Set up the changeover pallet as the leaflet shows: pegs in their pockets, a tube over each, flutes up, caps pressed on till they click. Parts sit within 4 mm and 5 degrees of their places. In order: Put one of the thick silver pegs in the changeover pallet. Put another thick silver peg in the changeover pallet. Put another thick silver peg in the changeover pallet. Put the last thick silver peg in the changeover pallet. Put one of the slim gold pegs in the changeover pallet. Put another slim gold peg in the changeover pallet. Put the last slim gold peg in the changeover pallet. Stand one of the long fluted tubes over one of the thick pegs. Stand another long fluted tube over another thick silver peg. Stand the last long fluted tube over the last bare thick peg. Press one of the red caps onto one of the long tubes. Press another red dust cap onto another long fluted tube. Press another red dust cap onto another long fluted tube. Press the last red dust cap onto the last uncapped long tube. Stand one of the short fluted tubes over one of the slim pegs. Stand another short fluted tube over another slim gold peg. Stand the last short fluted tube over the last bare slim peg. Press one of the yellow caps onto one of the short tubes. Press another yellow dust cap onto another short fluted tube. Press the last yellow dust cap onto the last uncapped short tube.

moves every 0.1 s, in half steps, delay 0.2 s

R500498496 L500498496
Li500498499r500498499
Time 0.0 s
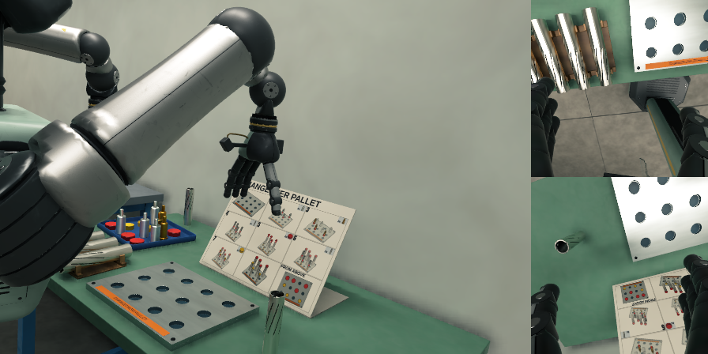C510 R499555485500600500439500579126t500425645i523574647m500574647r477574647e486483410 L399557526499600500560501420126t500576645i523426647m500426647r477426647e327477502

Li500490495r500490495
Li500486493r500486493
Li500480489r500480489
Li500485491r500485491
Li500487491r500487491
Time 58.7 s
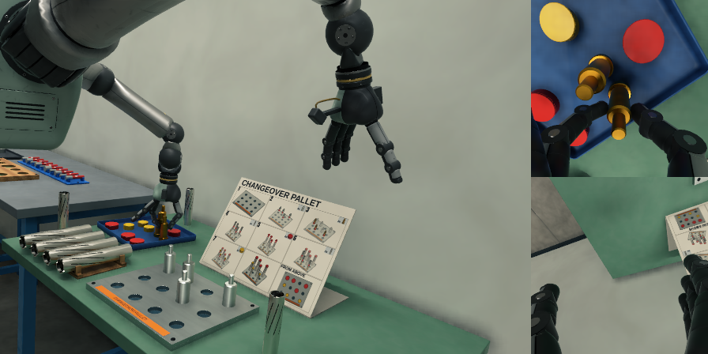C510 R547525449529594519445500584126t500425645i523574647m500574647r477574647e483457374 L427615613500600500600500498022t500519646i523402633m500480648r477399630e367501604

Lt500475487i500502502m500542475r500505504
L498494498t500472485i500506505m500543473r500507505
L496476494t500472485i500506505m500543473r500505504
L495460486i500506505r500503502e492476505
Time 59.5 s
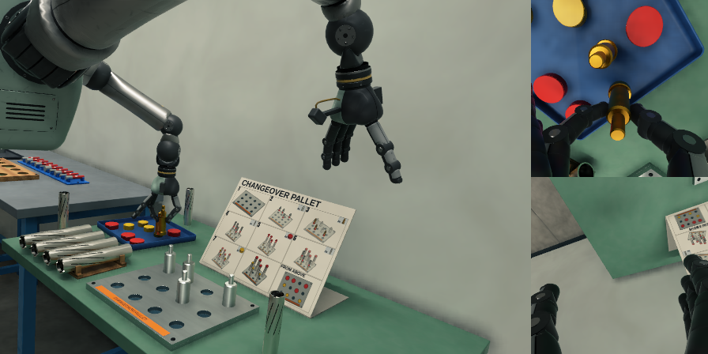C510 R547525449529594519445500584126t500425645i523574647m500574647r477574647e483457374 L425607605500600500600500498018t500518644i523410639m500483646r477410639e362496605

L485484397500500500500
L495486394i500502501
L503490396i500499499e542502495
L511494393
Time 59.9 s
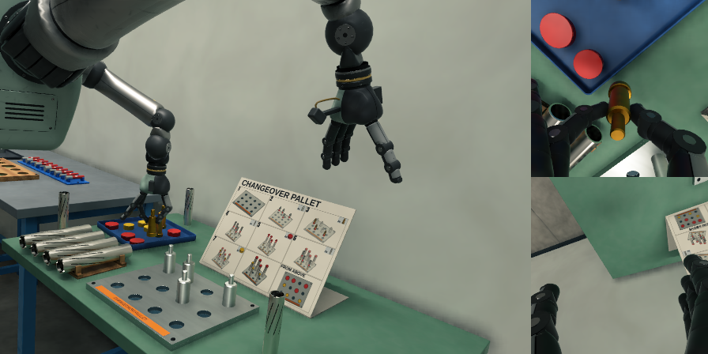C510 R546525449529594519445500584126t500425645i523574647m500574647r477574647e483457374 L422603582500600501600500498018t500518644i523414642m500483646r477413641e362497605

L519496395
L523498396
L525498396
L527498396498500498500e590514464
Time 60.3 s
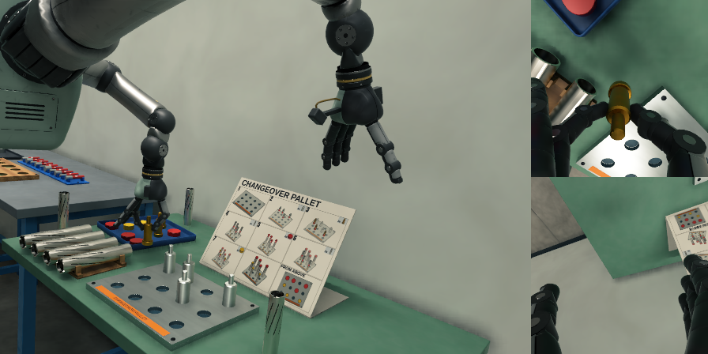C510 R547525449529594519445500584126t500425645i523574647m500574647r477574647e484457374 L426602559499600501600501498018t500518644i523416643m500483646r477412641e377499602

L527498398e597500456
L525498396e603494445
L525498398e594504440
L527498396e596496430
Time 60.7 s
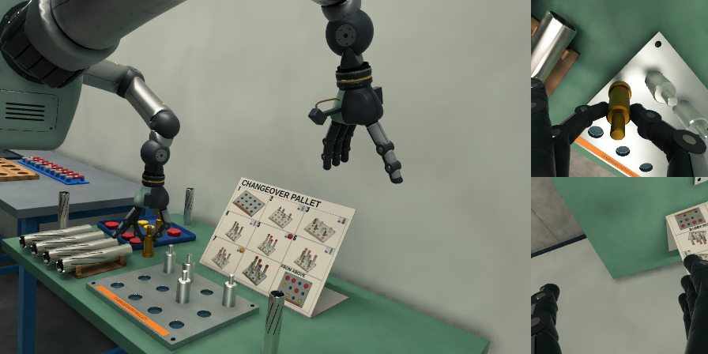C510 R547525449529594519445500584126t500425645i523574647m500574647r477574647e483457374 L432602536500600500600500498018t500518644i523416643m500483646r477412641e398500593

L525498398e593486422
L527496398500500498500
L528498400
L534498402e570492405
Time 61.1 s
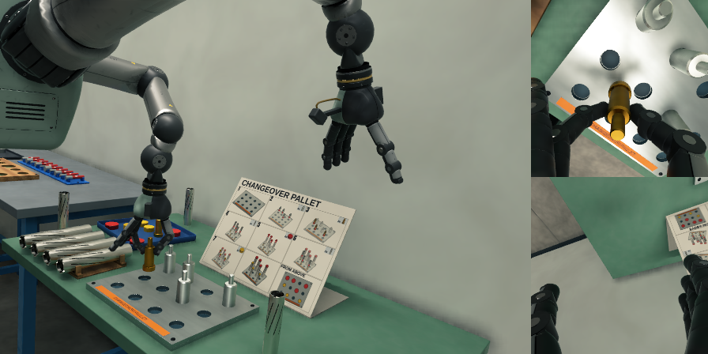C510 R547525448529594519445500584126t500425645i523574647m500574647r477574647e483457374 L438602514500600500600500498018t500518644i523416643m500483646r477412641e418500576

L544498407e564478406
L552496410
L558496414
L563498420
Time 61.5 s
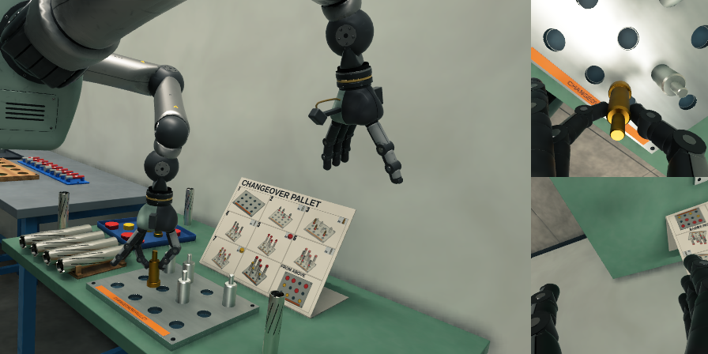C510 R547525448529594519445500584126t500425645i523574647m500574647r477574647e483457374 L448602493500600500600500498018t500518644i523416643m500483646r477412641e432499555

L561502426
L558506432
L537516457e508522445
L515526483e500528474
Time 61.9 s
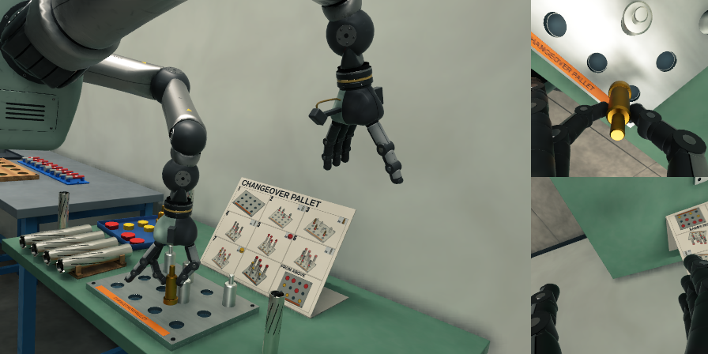C510 R547525448529594519445500584126t500425645i523574647m500574647r477574647e484457374 L462603476499600500600501498018t500518644i523416643m500483646r477412641e437501536

L502520498
hold
hold
L496496500500500498500
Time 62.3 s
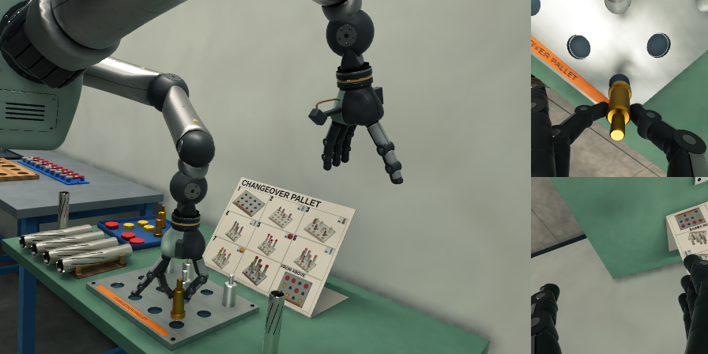C510 R547525449529594519445500584126t500425645i523574647m500574647r477574647e484457374 L465607474499600500600501498018t500518644i523416643m500483646r477412641e437504533

hold
hold
L498512502500500504500
L498524504500500506500
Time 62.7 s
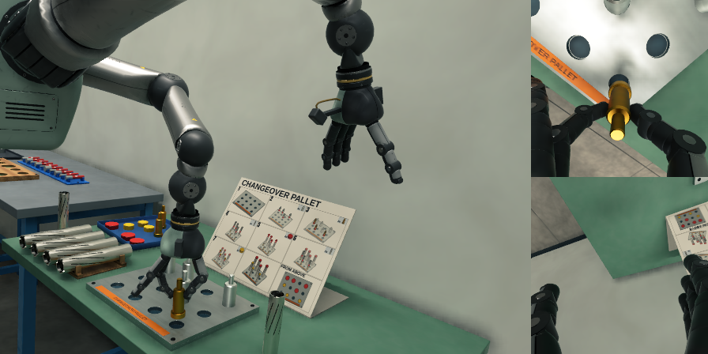C510 R547525448529594519445500584126t500425645i523574647m500574647r477574647e484457374 L464607473500600500600500498018t500518644i523416643m500483646r477412641e437504533

L498522502500500506500
L498516500
L498512500
L498512502
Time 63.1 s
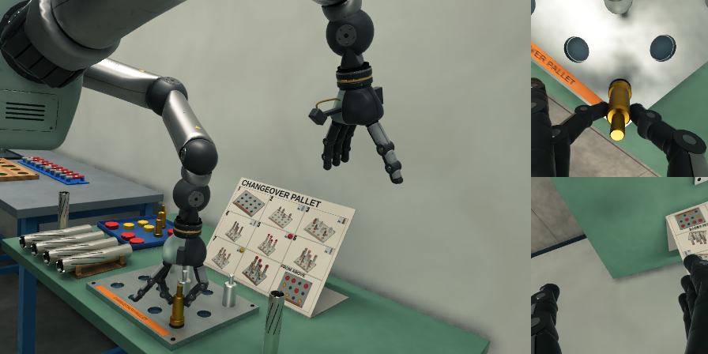C510 R547525448529594519445500584126t500425645i523574647m500574647r477574647e484457374 L465612474496600500600504498018t500518644i523416643m500483646r477412641e437507531

L496512502
L496510500
L496506500
hold
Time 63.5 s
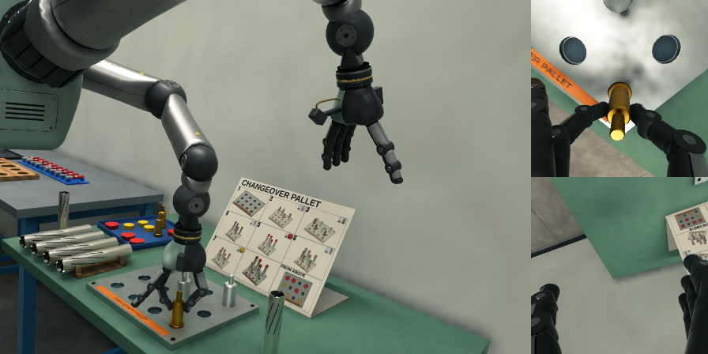C510 R547525448529594519445500584126t500425645i523574647m500574647r477574647e484457374 L465615474496600500600504498018t500518644i523416643m500483646r477412641e437509530

hold
L498500500t500486494i500497499m500524490r500499500
Lt500499500i500499500m500501500
Lt500501500m500499500
L496500500i500502501r500500501
Lt500501500r500502501
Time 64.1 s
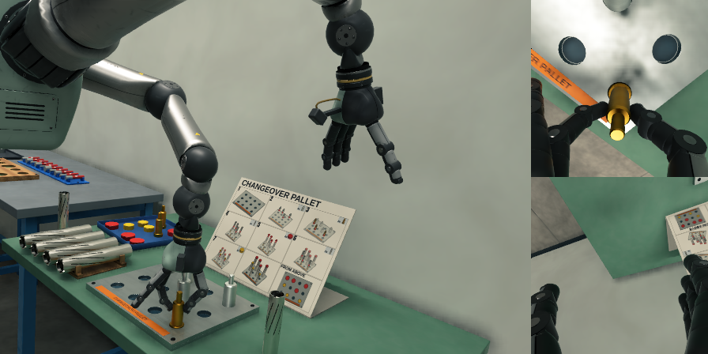C510 R547525448529594519445500584126t500425645i523574647m500574647r477574647e484457374 L465615474496600500600504498021t500519644i523415643m500481647r477412641e437509530

L496496500t500501500i500501501m500500499r500499500
L496478504t500505500i500495497m500496500r500497498
L495458510t500509500i500488492m500492500r500491494
L488448529t500509500i500487491m500493500r500487491
